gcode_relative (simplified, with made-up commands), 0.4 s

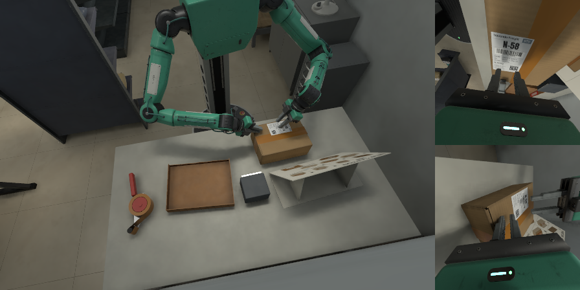R 499 34 124, 13 82 -56, 8 56 83, 12. L 519 140 150, -8 -50 -87, 99 -16 0, 30. Base. Camera 1057 -328 1066, -50 12 -86, 34 94 -7

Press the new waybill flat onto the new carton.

T1 G91 G1 X0.1 Y0.2 Z-4.5 A0.0 B0.0 C0.0 S12.1
T2 G91 G1 X-3.6 Y-19.9 Z-28.9
